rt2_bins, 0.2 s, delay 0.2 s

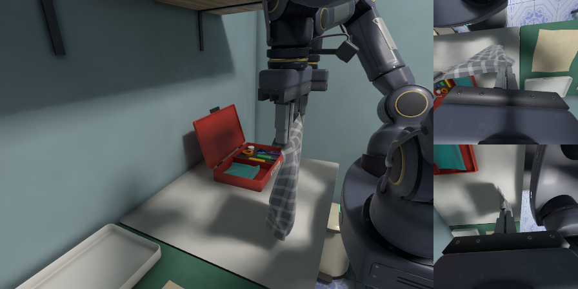R 299 33 286, -2 10 -99, -100 -2 1, 2. L 292 208 302, 0 -1 -100, 19 98 -1, 3. Base. Camera 190 631 451, 47 -81 -36, -87 -49 -4

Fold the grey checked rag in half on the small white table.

0 127 128 129 127 128 127 255 127 128 127 128 128 128 241 128 128 128
